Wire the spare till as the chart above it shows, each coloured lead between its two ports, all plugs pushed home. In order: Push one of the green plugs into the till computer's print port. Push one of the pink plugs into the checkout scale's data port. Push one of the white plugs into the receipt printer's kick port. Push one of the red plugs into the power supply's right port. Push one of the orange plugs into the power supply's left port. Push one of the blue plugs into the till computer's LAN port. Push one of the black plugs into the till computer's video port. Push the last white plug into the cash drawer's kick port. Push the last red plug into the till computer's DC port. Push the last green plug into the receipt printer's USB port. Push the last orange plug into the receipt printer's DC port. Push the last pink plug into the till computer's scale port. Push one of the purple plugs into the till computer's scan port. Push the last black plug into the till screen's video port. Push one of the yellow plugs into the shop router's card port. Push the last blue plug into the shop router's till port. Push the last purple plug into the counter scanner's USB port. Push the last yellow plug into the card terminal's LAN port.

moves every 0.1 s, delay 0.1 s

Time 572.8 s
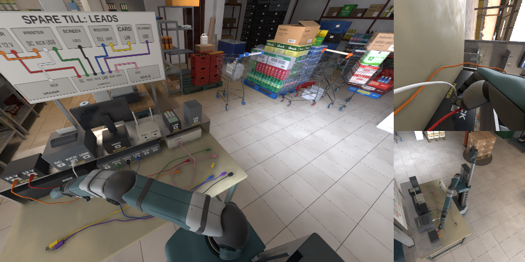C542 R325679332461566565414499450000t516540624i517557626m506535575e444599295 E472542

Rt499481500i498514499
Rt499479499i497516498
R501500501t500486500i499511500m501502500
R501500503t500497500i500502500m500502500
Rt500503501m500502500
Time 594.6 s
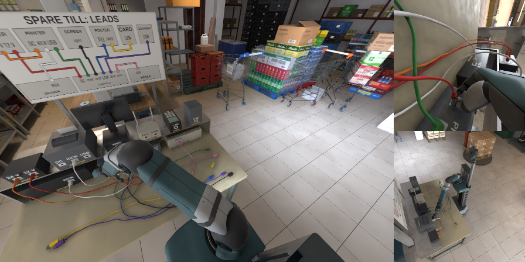C542 R363678360479566572408511463000t514536624i517556626m506538570e457577307 E472542

R502500499
R501500499500500500500
hold
hold
Rt504519493i503480492m500499501
Rt502506498i501493498
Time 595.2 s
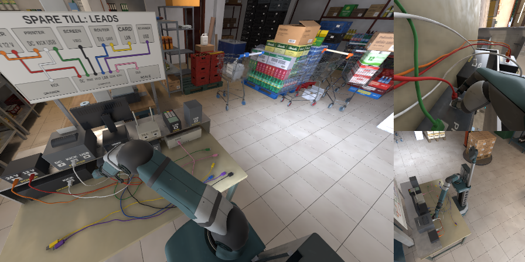C542 R363678359479566572408511462000t513536624i516556626m506538570e457576306 E472542

Rt500499500i500501500m500500499
Rt500497500i500503500m500501499
R501500500t501495500i500505500
Rt502490500i499511499m500501501
Rt503492500i499509499m500501501
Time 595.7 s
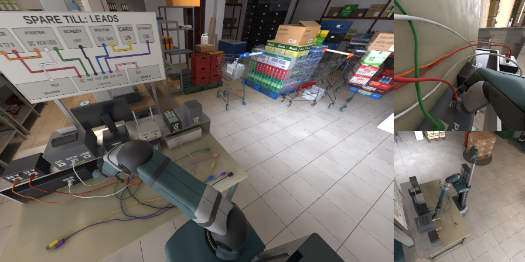C542 R364678359479566572408512462001t512533624i516560626m506538569e457576307 E472542

Rt502496500i499506499m500504503
Ri499501500
Rm500502502
R500499500i500499500m500501501
R502496497m500501501
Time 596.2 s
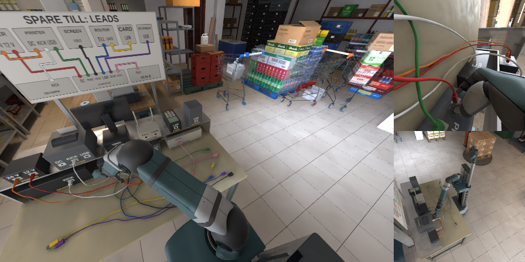C542 R364678359479566572408512462014t515526624i515569625m506542572e457576307 E472542

R504493494
R506491491m500501501
R507489490499499500500m500501501
R509486488m500501501
R510484486m500501501
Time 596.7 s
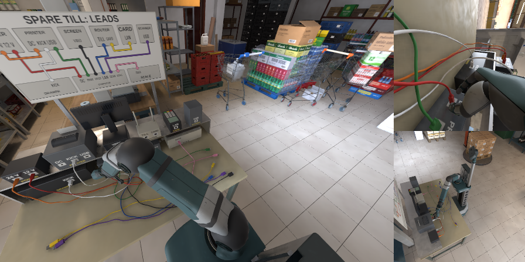C542 R366675356478566572408511462014t515526624i515568625m506543573e460572305 E472542

R509485486499499501500
R508488488
R505493494
hold
hold
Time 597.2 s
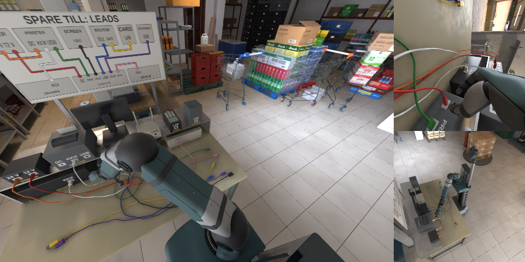C542 R370668349476567571409510460014t515526624i515568625m506544574e464564301 E472542

hold
hold
R507497488500499500500t501498500i500502500
R514493476499497500500
R521489468497498500500t500498500
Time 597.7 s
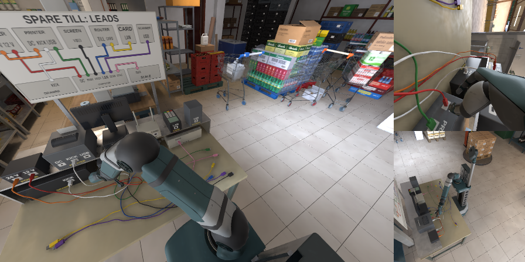C542 R372667346476567570409510459016t515525624i515569625m506544574e465563300 E472542

R526489467494501501500
R527492478491505501500
R526494490488510501500
R523497499486513501500
R521498503486514502500
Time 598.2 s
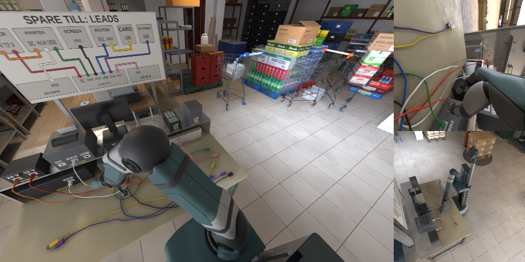C542 R385663334480576561406502466017t515524624i515570625m506544574e474553294 E472542

R520499506486514502500
R519499507487514501500
R518499508487514501500
R517499510488515502500
R517500510488515502500
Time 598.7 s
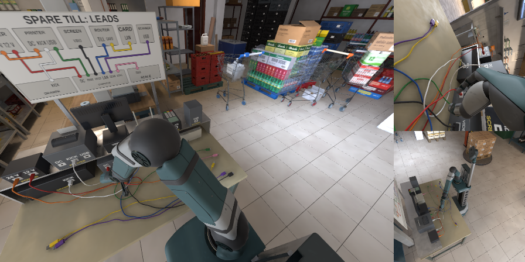C542 R395663337491589545400494493017t515524624i515570625m506544574e480549295 E472542

R518500510488515502500
R518500510489515502500
R518500511489515502500
R517500511489515502500
R518500511489515502500
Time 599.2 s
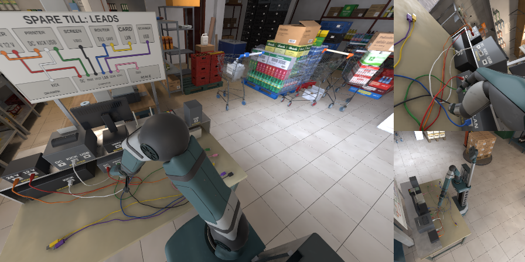C542 R405663341497596526403491522017t515524624i515570625m506544574e484547296 E472542

R518500511490516503500
R518500510490516503500
R518501510490516503500
R519501511490516502500
R519501511490516502500
